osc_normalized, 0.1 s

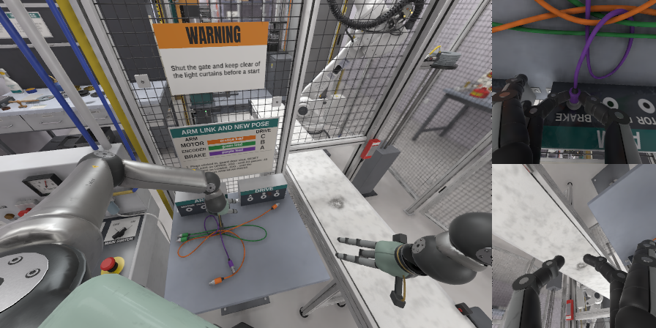R 450 -250 1085, 34 0 -94, 0 100 0, 29, tips 0 -24 145, 23 98 133, 0 22 147, -23 98 133. L 529 323 920, 39 25 -89, -52 85 1, 10, tips 0 15 144, 23 -78 145, 0 -12 145, -23 -77 145. Base. Head 21 42. Camera 132 30 1640, 69 27 -67, 37 -93 0

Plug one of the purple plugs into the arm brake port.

[0.000, 0.000, 0.000, 0.000, 0.000, 0.000, 0.55, 0.000, 0.000, 0.000, 0.000, 0.000, 0.000, 0.000, 0.000, 0.000, 0.000, 0.000, 0.000, 0.012, 0.010, 0.000, -0.001, 0.006, -0.007, 0.99, 0.000, 0.000, 0.000, 0.000, 0.000, 0.000, 0.000, 0.000, 0.000, 0.000, 0.000, 0.000, 0.000, 0.000, 0.000, 0.000, 0.000]
